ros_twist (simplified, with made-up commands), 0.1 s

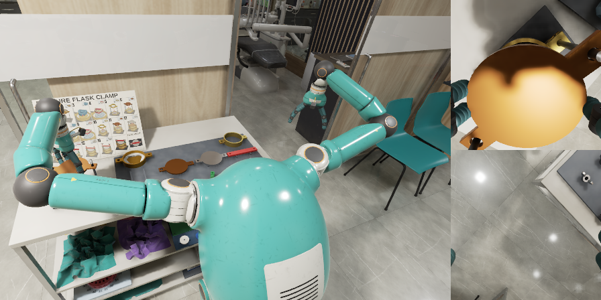R 324 -412 262, 0 0 -100, 67 74 0, 126, tips 0 -75 146, 12 74 147, -12 74 147. L 446 532 165, 0 0 -100, -86 -50 0, 98, tips 0 59 146, 12 -56 147, -12 -56 147. Base. Camera -382 333 810, 71 -36 -61, -39 -92 8

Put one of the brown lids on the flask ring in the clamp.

right_twist: {linear: {x: 0.000, y: 0.000, z: 0.000}, angular: {x: 0.00, y: 0.00, z: 0.00}}
right_gripper: {position: 0.126}
right_thumb: {thumb_x: 0.000, thumb_y: 0.000, thumb_z: 0.000}
right_index: {index_x: 0.000, index_y: 0.000, index_z: 0.000}
right_middle: {middle_x: 0.000, middle_y: 0.000, middle_z: 0.000}
left_twist: {linear: {x: -0.001, y: -0.003, z: -0.204}, angular: {x: 0.00, y: 0.00, z: 0.00}}
left_gripper: {position: 0.083}
left_thumb: {thumb_x: 0.000, thumb_y: 0.000, thumb_z: 0.000}
left_index: {index_x: 0.000, index_y: 0.000, index_z: 0.000}
left_middle: {middle_x: 0.000, middle_y: 0.000, middle_z: 0.000}
cmd_vel: {linear: {x: 0.000, y: 0.000}, angular: {z: 0.00}}
